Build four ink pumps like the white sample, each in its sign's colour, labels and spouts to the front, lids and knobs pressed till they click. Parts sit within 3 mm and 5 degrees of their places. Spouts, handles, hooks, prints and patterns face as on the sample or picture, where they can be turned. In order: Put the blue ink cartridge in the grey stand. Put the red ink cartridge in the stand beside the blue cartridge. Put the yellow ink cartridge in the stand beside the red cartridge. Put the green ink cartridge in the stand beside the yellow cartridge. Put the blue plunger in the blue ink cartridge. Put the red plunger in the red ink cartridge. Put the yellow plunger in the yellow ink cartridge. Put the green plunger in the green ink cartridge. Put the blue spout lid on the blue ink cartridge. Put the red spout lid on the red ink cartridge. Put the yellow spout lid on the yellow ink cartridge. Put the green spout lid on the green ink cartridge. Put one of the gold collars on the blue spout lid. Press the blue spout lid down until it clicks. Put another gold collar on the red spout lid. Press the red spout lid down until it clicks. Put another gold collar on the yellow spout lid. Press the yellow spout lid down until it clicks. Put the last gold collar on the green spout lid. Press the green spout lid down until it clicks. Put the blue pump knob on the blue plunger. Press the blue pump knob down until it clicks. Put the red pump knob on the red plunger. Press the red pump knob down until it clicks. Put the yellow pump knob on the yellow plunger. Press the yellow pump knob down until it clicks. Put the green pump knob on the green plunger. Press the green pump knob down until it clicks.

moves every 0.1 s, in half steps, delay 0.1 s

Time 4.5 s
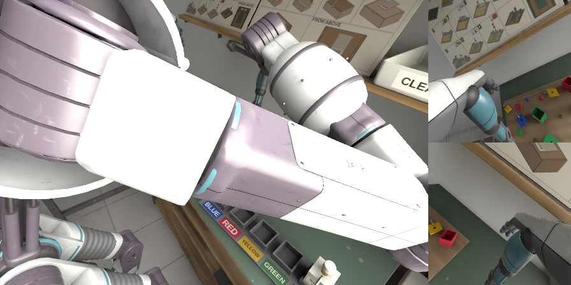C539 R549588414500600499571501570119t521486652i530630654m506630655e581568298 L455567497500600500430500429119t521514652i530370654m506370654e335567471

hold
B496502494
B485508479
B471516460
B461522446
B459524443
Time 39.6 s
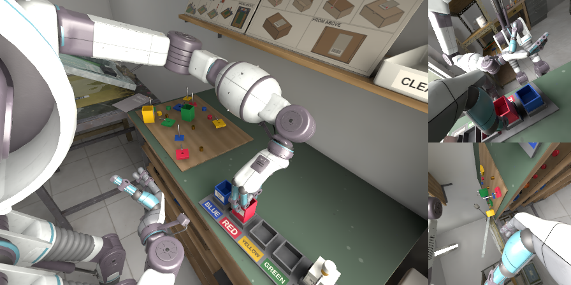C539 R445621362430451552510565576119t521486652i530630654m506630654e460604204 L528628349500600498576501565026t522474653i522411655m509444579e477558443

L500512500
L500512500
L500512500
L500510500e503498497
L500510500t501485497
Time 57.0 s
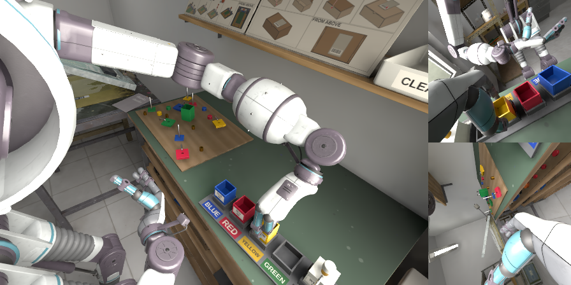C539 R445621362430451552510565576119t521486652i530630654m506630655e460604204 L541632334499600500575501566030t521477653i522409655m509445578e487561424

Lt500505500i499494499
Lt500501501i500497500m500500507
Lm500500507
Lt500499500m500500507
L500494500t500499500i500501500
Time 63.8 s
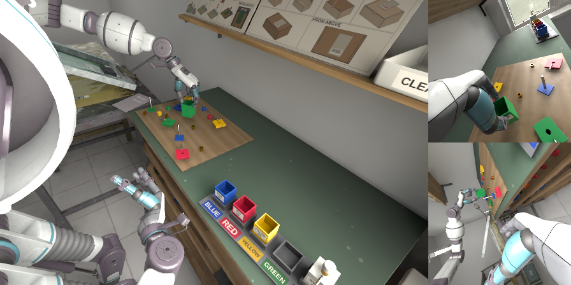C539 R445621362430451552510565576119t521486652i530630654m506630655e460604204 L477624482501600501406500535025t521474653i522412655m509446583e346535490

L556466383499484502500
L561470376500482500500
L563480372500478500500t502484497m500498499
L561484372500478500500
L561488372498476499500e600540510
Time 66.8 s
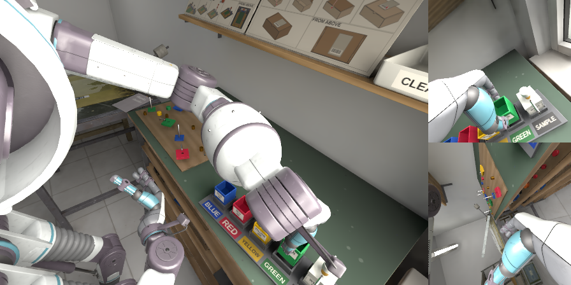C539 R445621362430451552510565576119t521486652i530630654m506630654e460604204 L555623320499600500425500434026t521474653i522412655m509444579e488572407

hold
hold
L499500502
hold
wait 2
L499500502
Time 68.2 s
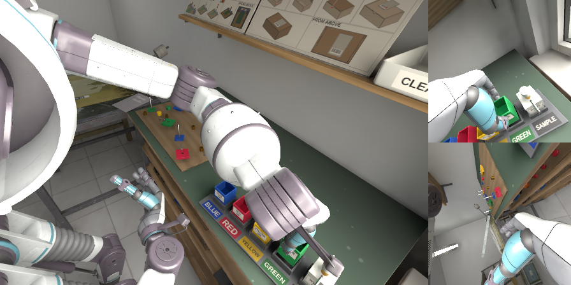C539 R445621362430451552510565576119t521486652i530630654m506630654e460604204 L555624320500600500425500434026t521474653i522412655m509444579e488573407

L498512499
L500512500
L500512500
L500510500
L500510500
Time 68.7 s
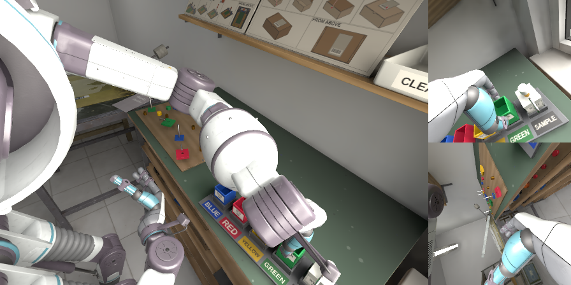C539 R445621362430451552510565576119t521486652i530630654m506630654e460604204 L554627320501600501425501433026t521474653i522412655m509444579e487575407

L500510500
L500512500
L500510500
L500512500
L500512500
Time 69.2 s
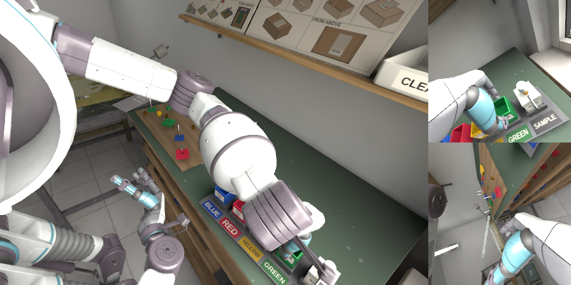C539 R445621362430451552510565576119t521486652i530630654m506630655e460604204 L554629320501600501425501433026t521474653i522412655m509444579e487576406

L498512499e500498500
L497510501
L500506500
hold
L500500500
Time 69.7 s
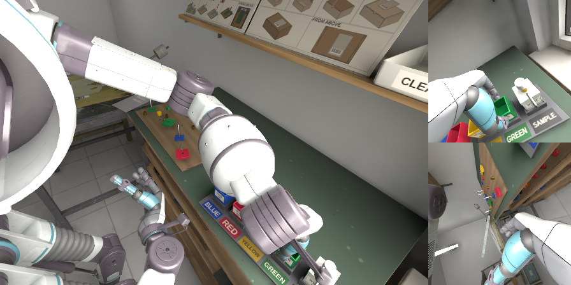C539 R445621362430451552510565576119t521486652i530630654m506630655e460604204 L554632320501600501425501433026t521474653i522412655m509444579e486576406

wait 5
Lt501486498i502515497m500500499
Lt500494499i501507499
Lt500501500i500499500m500500501
Lm500500501
Li500499500
Lt500501500i500499500
Lt500502500i500498500
Lt500506500i499494500m500501502
Lt500506500i499493500m500501506
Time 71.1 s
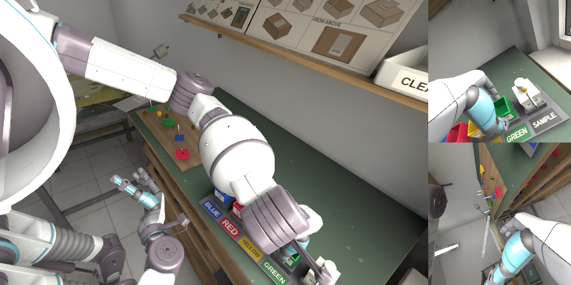C539 R445621362430451552510565576119t521486652i530630654m506630655e460604204 L554632320501600501425501433032t521478653i522407655m509445580e486576406

Lt500504500m500500507
Lt500501500i500498500m500500508
Lm500500507
Lm500501506
L500492500
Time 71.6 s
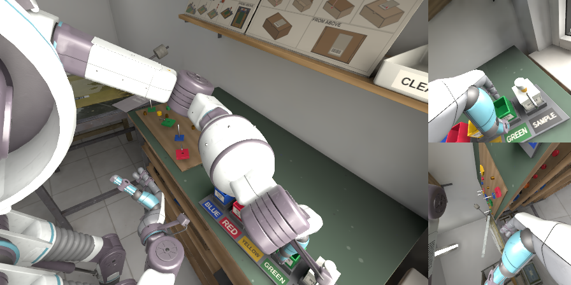C539 R445621362430451552510565576119t521486652i530630654m506630655e460604204 L554632320501600501425501433038t521482653i521402655m509446591e486576406

L500480500
L498466504
L493458510500502500500
L480458531500506500500
L463462556502508501500e485480572
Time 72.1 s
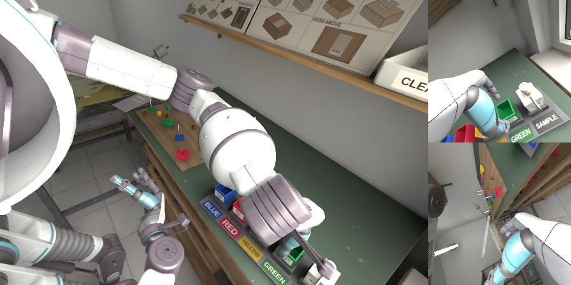C539 R445621362430451552510565576119t521486652i530630654m506630655e460604204 L552624322501600501424501435037t521482653i521402655m509446593e486574410

L443472584502512501500e470482602
L430476603500516500500e451482625
L424484613499520502500e435484638
L422486617499522502500e424478639
L420490616501522503500e414474637
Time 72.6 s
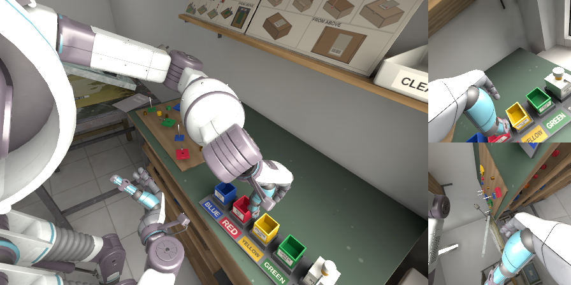C539 R445621362430451552511565576119t521486652i530630654m506630655e460604204 L536618347502600501416502446037t521482653i521402655m509446593e474569440

L420490618501522503500e401468636
L420490616499524502500e389462633
L420492618498526504500e374458629
L420492618498526504500e361454624
L420490618499526502500e346448613
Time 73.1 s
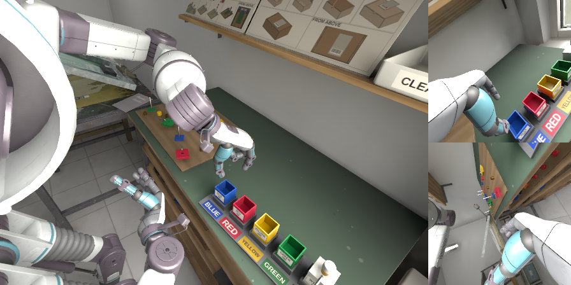C539 R445621362430451552511565576119t521486652i530630654m506630655e460604204 L516616376501600501406502465037t521482653i521402655m509446593e445560473

L422492617499526502500e333446601
L424490613499526502500e326442587
L425492611499524502500e321440570
L425492611499524502500e314438554
L424490613499524502500e308436538
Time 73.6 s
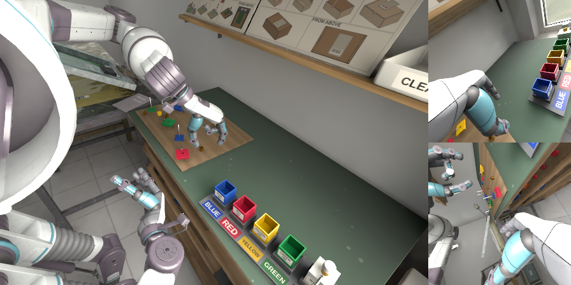C539 R445621362430451552511565576119t521486652i530630654m506630654e460604204 L499614401501600501401501485037t521482653i521402655m509446593e411549491

L423492615499524502500e307438520
L422494617499522502500e309440504
L422496617498520499500e319442486
L425508611498518499500
L433516602500516500500
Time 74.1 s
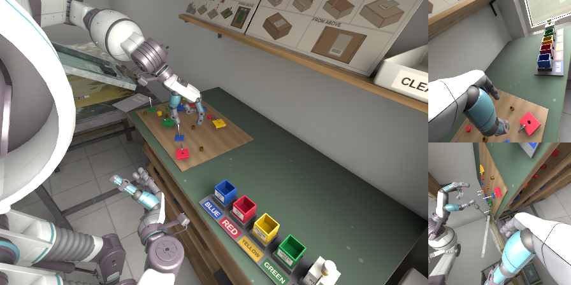C539 R445621362430451552511565576119t521486652i530630654m506630654e460604204 L477613432501600501400501506037t521482653i521402655m509446593e355532493

L444526585499514502500
L460538563499510502500
L475540539499506502500
L489534517
L498520506500502500500
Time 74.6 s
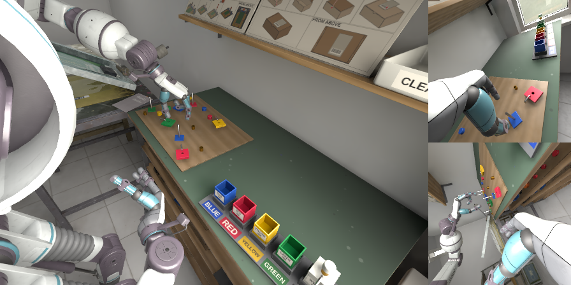C539 R445621362430451552511565576119t521486652i530630654m506630655e460604204 L468621447501600500401501514037t521482653i521402655m509446593e340530489

hold
hold
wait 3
L501500498
hold
hold
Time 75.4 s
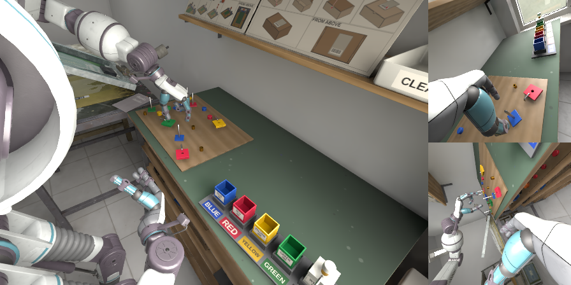C539 R445621362430451552510565576119t521486652i530630654m506630655e460604204 L468622447501600500401501514037t521482653i521402655m509446593e341530489

hold
L500504500t500496500i500504500
L502510501t500493500i501508500
L504522502499500502500t500490500i501511500
L503532503t500489500i501511500
L501538503t500490500i501511500
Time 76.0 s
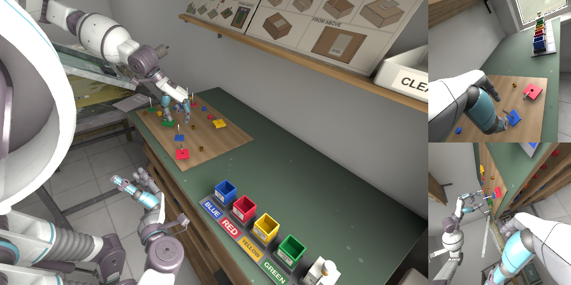C539 R445621362430451552510565576119t521486652i530630654m506630655e460604204 L468625447500600500401500514025t521474653i522411655m509446593e342531489

L500538500t500490500i501507500
L498532499t500492500i501507500
L498526499t500498499i501506499
L500518500t500501500i500502500
L500512500t500499500
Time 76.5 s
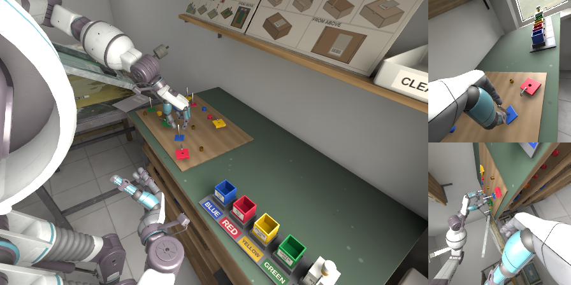C539 R445621362430451552510565576119t521486652i530630654m506630654e460604204 L468633447500600500401500514008t521463653i524423655m509446593e345534490

Lt500497499i500503499
Lt501490498i502510497m500500497
Lt500499500i500499500m499500500
Lt500501501
Lm500500502
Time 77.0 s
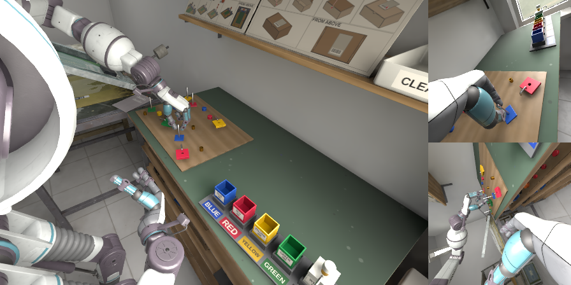C539 R445621362430451552510565576119t521486652i530630654m506630654e460604204 L468634447500600500401500514002t522459652i524427654m508446592e345534490

Lt500499501i500502501
Lt500495500i500504500
Lt500494500i501506500
Lt500494500i501506500
Lt500496500i501505500
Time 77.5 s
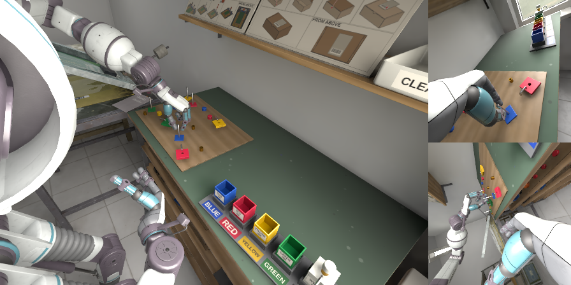C539 R445621362430451552510565576119t521486652i530630654m506630655e460604204 L468634447500600500401500514000t522456653i524428655m509446593e345534490

Lt500496500i501506500
Lt500498499i500504499
Lt500494498i501507497m500500497
Lt501490497i502509496m500501496
Lt501490497i501508497
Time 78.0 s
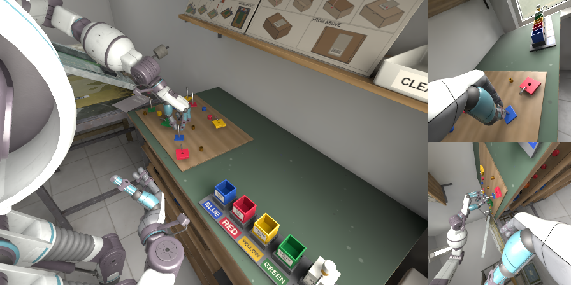C539 R445621362430451552510565576119t521486652i530630654m506630654e460604204 L468634447500600500401500514000t521455653i525431655m509446591e345534490

L500494500t501490497i501509497m500500496e504490502
L500484500m500500496e500488500
L506470492500502500500m500500496
L511462479500506500500m500500496
L525456456502512501500
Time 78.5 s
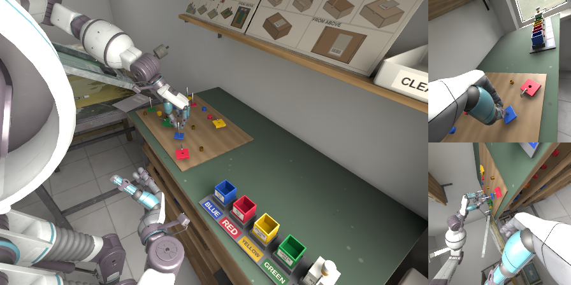C539 R445621362430451552510565576119t521486652i530630654m506630654e460604204 L469630446500600500401500515000t521454653i524431655m509447585e345532490

L540454432502518501500m500500496
L554456408502524501500
L560460395501530498500t502491497m500499497e607504524
L565462388501534498500e625502523
L564464386503536499500e636500518
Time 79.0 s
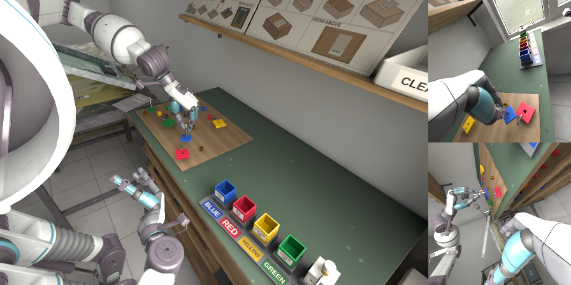C539 R445621362430451552510565576119t521486652i530630654m506630654e460604204 L480619426501600501406500534000t521454653i524431655m509446580e361533494

L564466384503538499500m500499498e646500510
L564466384503538499500e652494501
L564468384502538501500e656490490
L564468384502538501500e658486480
L564472384503536499500e657484469
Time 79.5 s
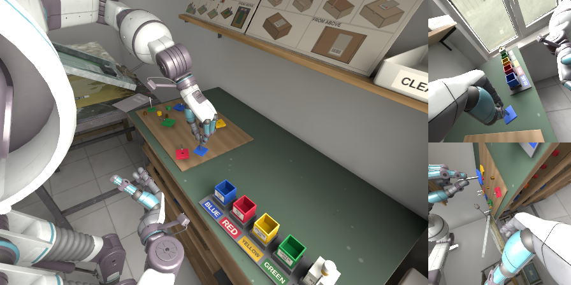C539 R445621362430451552510564576119t521486652i530630654m506630655e460604204 L498610394502600504424498565000t521454653i524431655m509445578e406531495

L564478384501534498500e654486459
L561486391501530498500e642490452
L555498402500526500500e624500448
L544510421500520500500e596508452
L531524442500514500500
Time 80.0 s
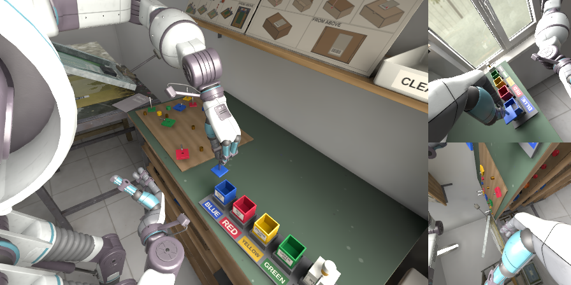C539 R445621362430451552510564576119t521486652i530630654m506630654e460604204 L512607370503600505441497581000t521454653i524431655m509445578e435529485

L518532467501510498500
L508528486
L501520498
hold
L500502500
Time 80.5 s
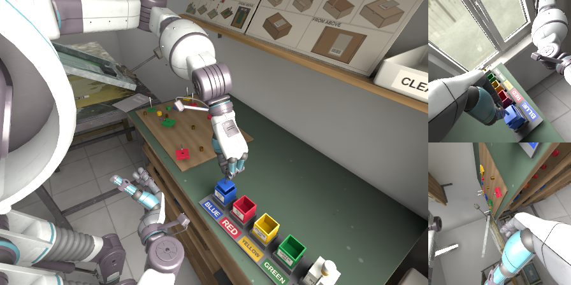C539 R445621362430451552510565576119t521486652i530630654m506630654e460604204 L515614364503600506446497584000t521454653i524431655m509445578e445533479

hold
hold
hold
L499504502500498500500
L499508502500494500500
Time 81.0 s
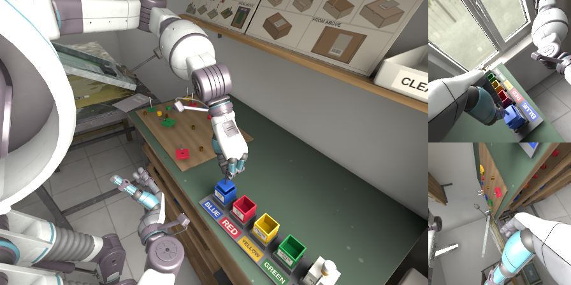C539 R445621362430451552510565576119t521486652i530630654m506630655e460604204 L515614364504600506446497584000t521454653i524431655m509445578e445534479

L500510500500494500500
L501508498
L500506496
L498506495
L499506497498500499500
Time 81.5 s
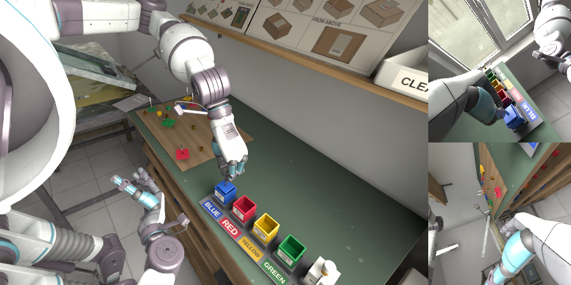C539 R445621362430451552510565576119t521486652i530630654m506630655e460604204 L515616363503600506444497582000t521454653i524431655m509445578e445536479

L499508502496500500500
L501508507493500501500
L501508509493500501500
L501510509494500500500
L500508504496500500500
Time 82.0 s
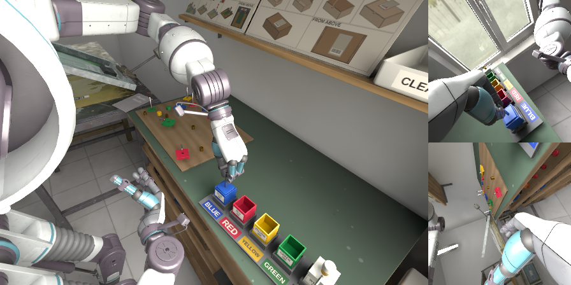C539 R445621362430451552510565576119t521486652i530630654m506630654e460604204 L515617364503600502444500583000t521453653i524431655m509445578e443538480

hold
hold
L500504500
L499510502498500499500t503489497i502512496
L499516502496500500500
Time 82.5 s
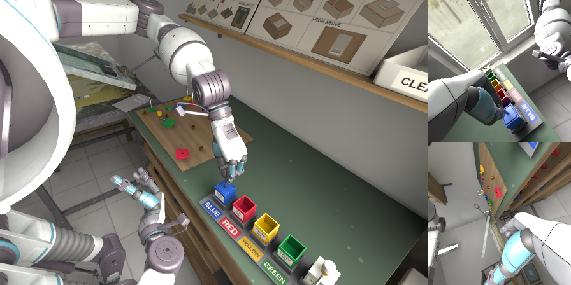C539 R445621362430451552510565576119t521486652i530630654m506630655e460604204 L515618364503600500444502583000t521453653i524431655m509445578e441539481

L498522504496500500500e495510502
L498524504496500500500
L501526503
L501526503497500501500
L502522501
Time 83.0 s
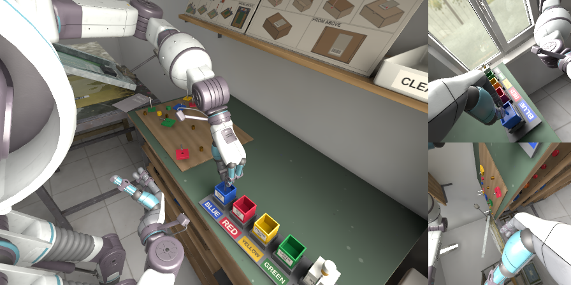C539 R445621362430451552510565576119t521486652i530630654m506630655e460604204 L515623365503600496444505582000t522453653i524431655m509445578e440541481

L499518502
L498514499
hold
hold
L500504500
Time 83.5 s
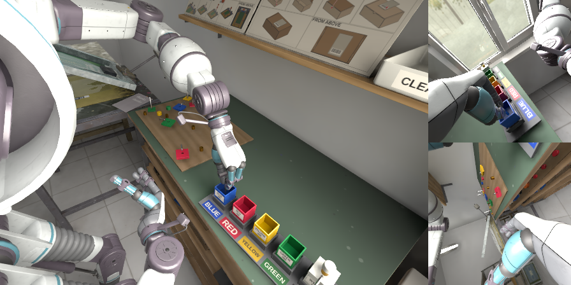C539 R445621362430451552510565576119t521486652i530630654m506630655e460604204 L515626365503600496444505582000t522453653i524431655m509445578e440543481

hold
hold
L500500500
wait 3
Lt501493498i501507498
Lt500499500i500501500
Lt500501500i500499500
hold
Lt500501500i500499500
hold
Lt501504500i500496500
Lt500507500i499493499m500500502
Lm500501508
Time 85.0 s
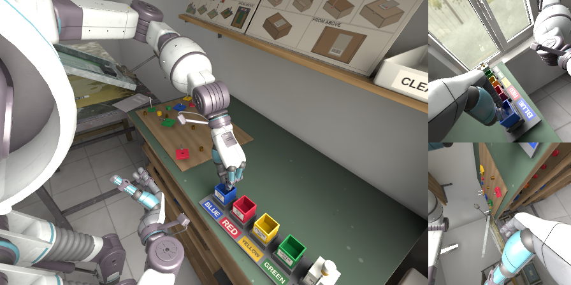C539 R445621362430451552510565576119t521486652i530630654m506630655e460604204 L515625365503600496444505582001t522457653i524427655m509445578e440543481

Lt499503500i499496500m500501506
Li500499500m500501509
Lm500500506
L500496500i500501500m500500506
L500488500
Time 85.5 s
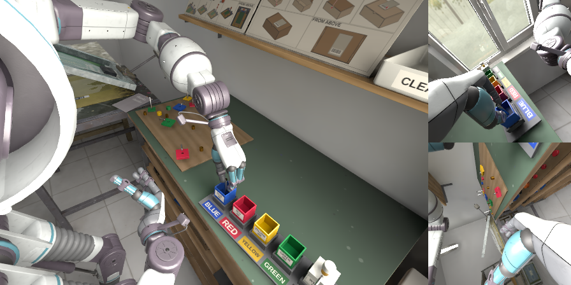C539 R445621362430451552510565576119t521486652i530630654m506630655e460604204 L515625365503600496444505582007t521461653i524422655m509446589e440543481

L500472500m500500503
L500454500
L497444507500498500500
L494448526500494500500
L487462551500490500500e451466529
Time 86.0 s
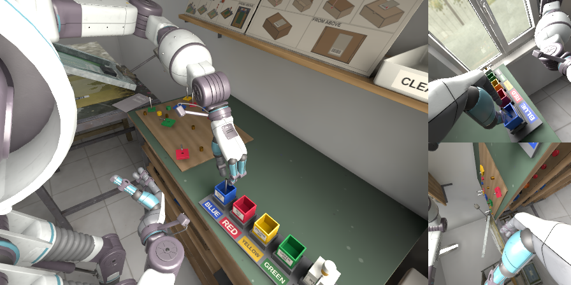C539 R445621362430451552510565576119t521486652i530630654m506630655e460604204 L515617365503600496443505582007t521461653i523423655m509446593e439539482

L480474583499486502500e423468539
L475480611499482502500e396472545
L468490628499478502500e377480545
L466494636499474502500e371482539
L466498636501470503500e369484532
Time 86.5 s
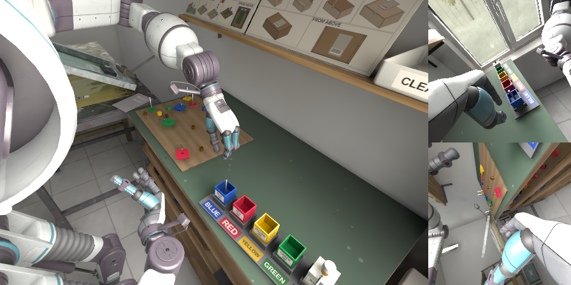C539 R445621362430451552511565576119t521486652i530630654m506630655e460604204 L509610390503600496431505572007t521461653i523423655m509446593e411531493

L468500636501468503500e373486522
L469500635501468503500e379486514
L468500636501468503500e384488507
L466500636501466503500e391490502
L468502638501464503500e397492498
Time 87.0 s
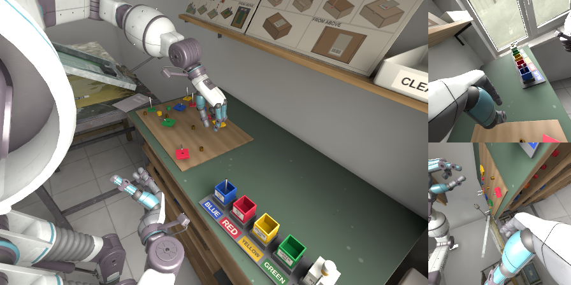C539 R445621362430451552511565576119t521486652i530630654m506630655e460604204 L501610424502600496414504551007t521461653i523423655m509446593e381528497

L468500638504464502500e405492493
L468500636504466502500e411492490
L468502636502466501500e420492488
L468502636501464503500
L468500636501464503500
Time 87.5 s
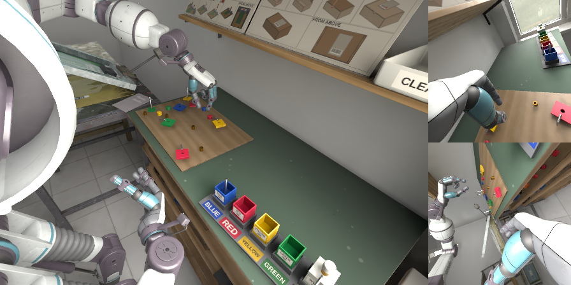C539 R445621362430451552511565576119t521486652i530630654m506630655e460604204 L493610455502600497403503526007t521461653i523423655m509446593e362527495

L466502636504466502500
L466504636504468502500
L466504636502470501500e465492490
L469506635502470501500
L470514633502472501500
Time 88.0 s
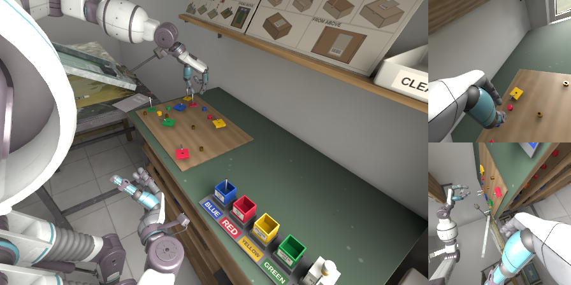C539 R445621362430451552511565576119t521486652i530630654m506630655e460604204 L485611489501600498400501497007t521461653i523423655m509446593e349526492

L471526620502476501500
L476532603502482501500
L481540575502486501500
L489542547504490502500
L495536522
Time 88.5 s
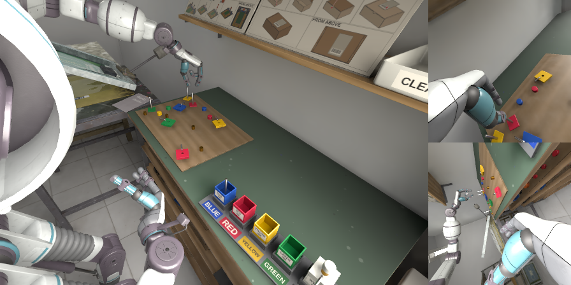C539 R445621362430451552511565576119t521486652i530630654m506630655e460604204 L478618519501600498403500477007t521461653i523423655m509446593e347528491

L500524506503498499500
L500512500
hold
hold
hold
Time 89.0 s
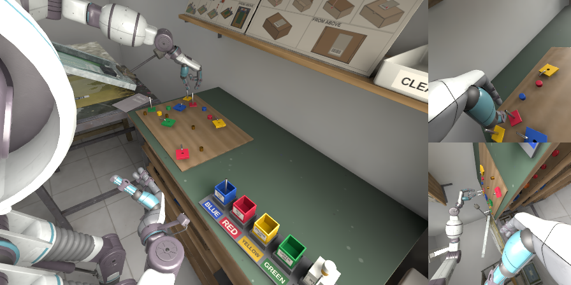C539 R445621362430451552510565576119t521486652i530630654m506630655e460604204 L477622520501600500403501475007t521461653i523423655m509446593e348528491

L501508498
L501516498499498502500e507494503
L501532498
L503538499
L501542498
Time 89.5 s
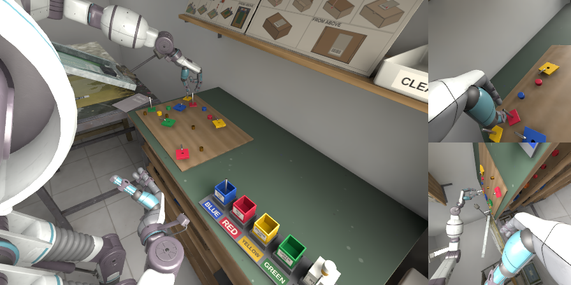C539 R445621362430451552510565576119t521486652i530630654m506630654e460604204 L478628520500600499403500475007t521461653i523423655m509446593e350529492

L500536500
L498526499
L500514500
L500506500
hold
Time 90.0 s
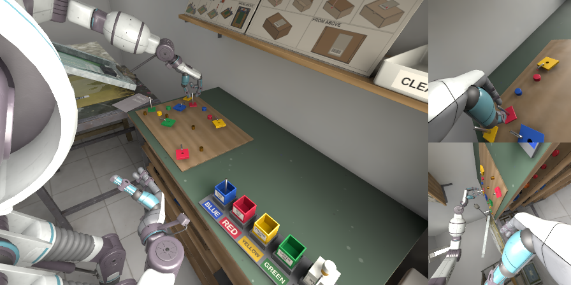C539 R445621362430451552510565576119t521486652i530630654m506630654e460604204 L478633520500600499403500474007t521461653i523423655m509446593e352530493

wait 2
Lt500496500i500503500
Lt501495500i501505500
Lt501495500
Lt500495500i500505500
Lt500496500i500505500
